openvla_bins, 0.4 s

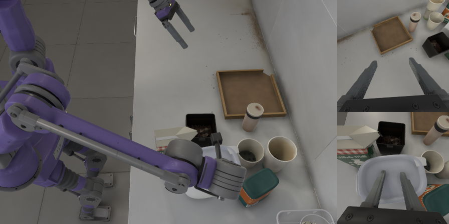R 126 149 852, 1 3 100, 100 -1 -1, 36. L 67 -263 1008, 59 60 53, -30 78 -54, 80. Camera 917, -1 -57 -82

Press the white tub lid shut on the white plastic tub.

128 129 132 128 128 128 116 128 128 128 128 128 128 255
